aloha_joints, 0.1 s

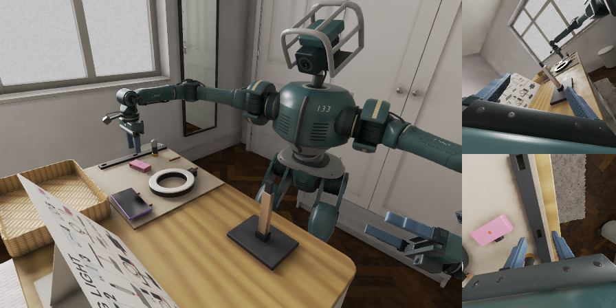R joints 98 83 -94 76 -90 93 5, 400 -592 851, 0 0 -100, -22 -98 0, 50. L joints 87 70 -105 75 15 82 -162, 483 300 965, 9 -98 16, -59 -18 -79, 110. Torso joints 260. Base. Camera 1015 248 1334, -76 -46 -45, -54 84 4
[1.513, 1.213, -1.829, 1.317, 0.269, 1.437, -2.833, 1.00, 1.707, 1.456, -1.647, 1.331, -1.567, 1.630, 0.093, 0.45, 0.260, 0.000, 0.000, 0.000]

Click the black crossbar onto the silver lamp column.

[1.513, 1.213, -1.829, 1.317, 0.269, 1.437, -2.833, 1.00, 1.666, 1.457, -1.664, 1.342, -1.565, 1.579, 0.103, 0.45, 0.260, 0.000, 0.000, 0.000]
